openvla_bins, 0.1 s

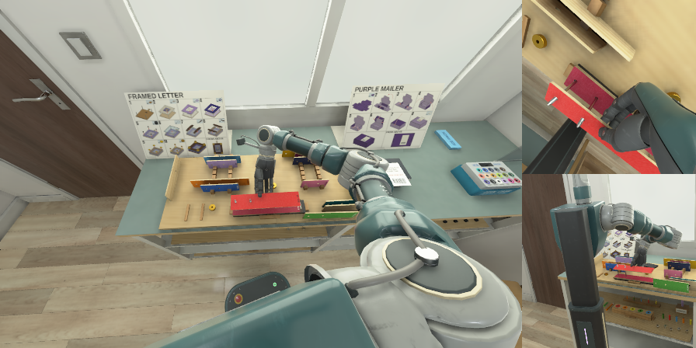R -5 77 656, -2 93 -36, -16 35 92, 0, tips 16 39 124, 21 54 125, 4 53 125, -13 50 121, -28 51 110. Base. Head -18 56. Camera 1465, 0 -56 -83

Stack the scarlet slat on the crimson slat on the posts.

128 132 133 134 128 129 0 128 128 128 128 128 128 128 128 128 128 128 128 128 128 128 128 128 128 128 128
